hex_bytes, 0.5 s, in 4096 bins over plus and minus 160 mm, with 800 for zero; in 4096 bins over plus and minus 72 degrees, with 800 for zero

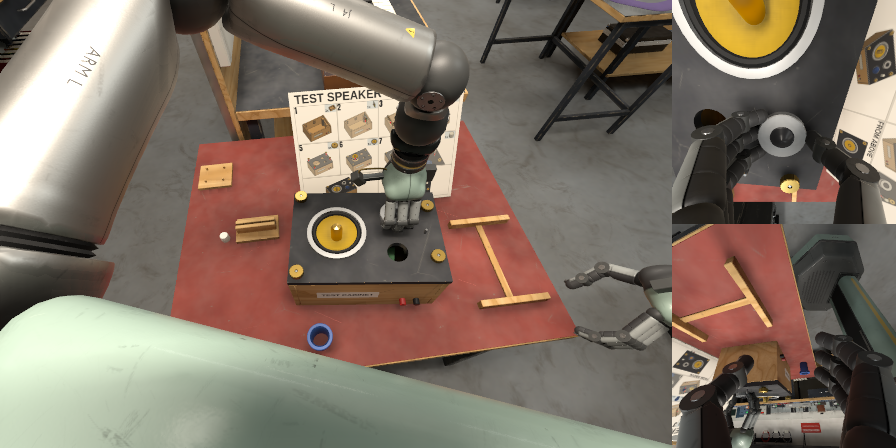R 428 509 147, -57 82 7, -12 1 -99, 70, tips 0 -45 145, 23 44 147, 0 43 147, -23 43 147. L 120 510 353, -1 100 0, -5 0 100, 51, tips 0 33 144, 23 -27 146, 0 -36 146, -23 -27 146. Base. Camera 1472, 0 85 53, 100 0 0

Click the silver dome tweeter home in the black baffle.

8008008008008008007008008008008008008008008008008008008008008008008008008007E880087580280077C80680078E7FF800776801800800800
